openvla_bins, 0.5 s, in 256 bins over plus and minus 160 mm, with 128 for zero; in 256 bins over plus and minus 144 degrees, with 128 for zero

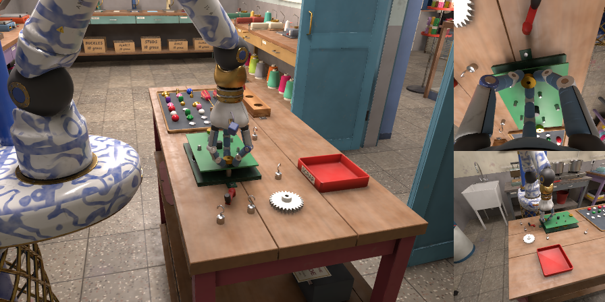R 3 19 862, -2 90 44, -90 -21 38, 20, tips 0 -19 146, 14 8 146, -16 10 146. Base. Camera 1300, 2 -90 -44

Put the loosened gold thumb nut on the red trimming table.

128 127 128 129 92 110 10 128 129 127 128 128 128 128 128 128 128 128 128
